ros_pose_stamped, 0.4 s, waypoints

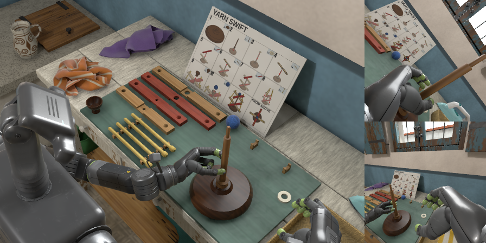R 385 -385 325, 13 70 -71, 94 14 31, 50, tips 15 14 124, 21 79 126, 4 79 125, -12 80 122, -28 82 109. L 495 -103 151, 55 -83 0, -83 -55 1, 30, tips 15 -24 124, 24 -69 126, 7 -70 126, -10 -40 66, -21 -39 60. Base. Camera -108 -576 1119, 48 50 -72, 73 -69 0
right_pose: {position: {x: 0.3853, y: -0.3855, z: 0.3250}, orientation: {x: -0.560, y: -0.735, z: -0.342, w: 0.172}}
right_gripper: {position: 0.0500}
right_thumb: {thumb_x: 0.0149, thumb_y: 0.0141, thumb_z: 0.1244}
right_index: {index_x: 0.0209, index_y: 0.0790, index_z: 0.1256}
right_middle: {middle_x: 0.0041, middle_y: 0.0791, middle_z: 0.1254}
right_ring: {ring_x: -0.0124, ring_y: 0.0804, ring_z: 0.1217}
right_little: {little_x: -0.0275, little_y: 0.0821, little_z: 0.1093}
left_pose: {position: {x: 0.4948, y: -0.1030, z: 0.1509}, orientation: {x: 0.623, y: -0.331, z: 0.623, w: 0.338}}
left_gripper: {position: 0.0303}
left_thumb: {thumb_x: 0.0150, thumb_y: -0.0242, thumb_z: 0.1245}
left_index: {index_x: 0.0243, index_y: -0.0693, index_z: 0.1258}
left_middle: {middle_x: 0.0066, middle_y: -0.0696, middle_z: 0.1255}
left_ring: {ring_x: -0.0098, ring_y: -0.0398, ring_z: 0.0659}
left_little: {little_x: -0.0215, little_y: -0.0389, little_z: 0.0596}
base: {forward: 0.0000, left: 0.0000, turn_left: 0.000}

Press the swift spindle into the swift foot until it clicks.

right_pose: {position: {x: 0.3855, y: -0.3856, z: 0.3249}, orientation: {x: -0.560, y: -0.735, z: -0.342, w: 0.172}}
right_gripper: {position: 0.0501}
right_thumb: {thumb_x: 0.0152, thumb_y: 0.0143, thumb_z: 0.1244}
right_index: {index_x: 0.0210, index_y: 0.0788, index_z: 0.1256}
right_middle: {middle_x: 0.0040, middle_y: 0.0792, middle_z: 0.1253}
right_ring: {ring_x: -0.0125, ring_y: 0.0802, ring_z: 0.1217}
right_little: {little_x: -0.0274, little_y: 0.0827, little_z: 0.1096}
left_pose: {position: {x: 0.4955, y: -0.1032, z: 0.1702}, orientation: {x: 0.651, y: -0.373, z: 0.587, w: 0.305}}
left_gripper: {position: 0.0460}
left_thumb: {thumb_x: 0.0150, thumb_y: -0.0142, thumb_z: 0.1245}
left_index: {index_x: 0.0233, index_y: -0.0803, index_z: 0.1258}
left_middle: {middle_x: 0.0066, middle_y: -0.0796, middle_z: 0.1255}
left_ring: {ring_x: -0.0098, ring_y: -0.0398, ring_z: 0.0658}
left_little: {little_x: -0.0213, little_y: -0.0389, little_z: 0.0597}
base: {forward: 0.0000, left: 0.0002, turn_left: 0.000}
